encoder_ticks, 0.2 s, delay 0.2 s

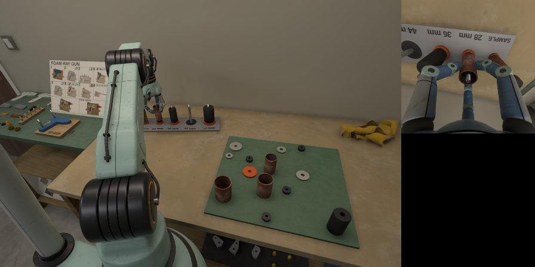R joints -25 57 49 -3 68 -51, 609 283 93, 1 -1 -100, 22 97 -1, 27, tips 0 -22 146, 19 11 147, -17 10 146. Torso joints 300. Base. Camera -204 -253 664, 73 29 -62, 30 -95 -9
1766,2700,2601,2011,2827,1465,27,0,-22,146,19,11,147,-17,10,146,300,0,0,2048

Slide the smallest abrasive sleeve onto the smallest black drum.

1766,2713,2609,2010,2804,1466,11,0,-10,141,5,1,139,-5,3,140,300,0,0,2048
